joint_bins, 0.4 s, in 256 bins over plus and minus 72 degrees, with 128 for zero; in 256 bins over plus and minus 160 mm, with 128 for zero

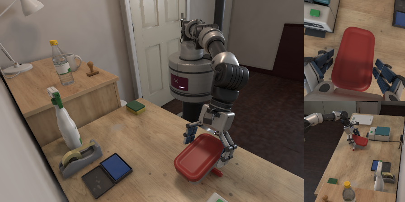R joints -46 78 26 -19 63 57, 598 484 67, 38 -3 -92, -6 -100 0, 120. Torso joints 9. Camera 975 712 531, -54 -67 -51, -74 67 -9

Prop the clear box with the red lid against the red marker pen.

126 110 151 127 124 132 254 128
